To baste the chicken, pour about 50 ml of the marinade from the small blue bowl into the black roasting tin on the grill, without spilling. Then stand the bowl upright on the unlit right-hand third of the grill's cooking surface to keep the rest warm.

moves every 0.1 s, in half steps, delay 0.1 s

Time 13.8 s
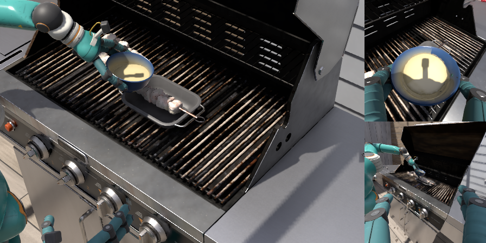C543 R454710418513514598597478490126t500425646i512574647m488574647e429768330 L453737559569572503504500400104t500561646i512436647m488443647e339701569

L517506499500500519500
L521508501501500524500
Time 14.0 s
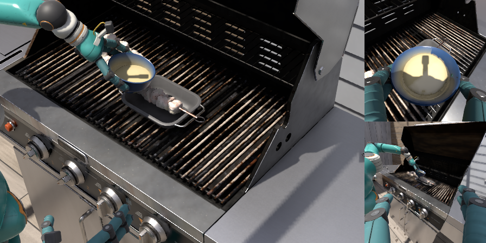C543 R454710418513514598597478490126t500425646i512574647m488574647e429768330 L455738558565576503504500400104t500561646i512436647m488443647e342700571

L518506497501500524500
L515502498499500521500
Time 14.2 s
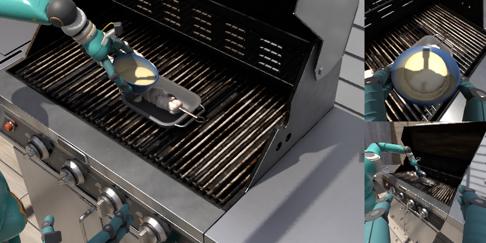C543 R454710418513514598597478490126t500425646i512574647m488574647e429768330 L457739559557582503504501400104t500561646i512436647m488443647e349698573

L510498499499500516500
L506496501500500512500
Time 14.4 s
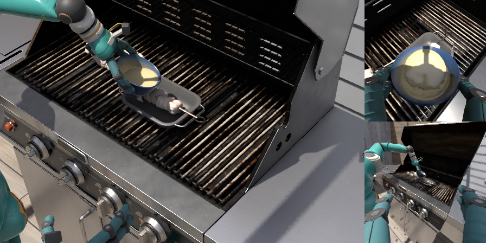C543 R454710418513514598597478490126t500425646i512574647m488574647e429768330 L458740558551586502504500400104t500561646i512436647m488443647e355697575

L504494500501500510500
L503492499501500510500
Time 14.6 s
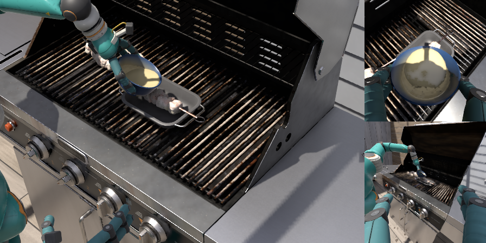C543 R454710418513514598597478490126t500425646i512574647m488574647e429768330 L459739559547588502504501400104t500561646i512436647m488443647e359696576

L503492499500500512500
L504490500500500512500
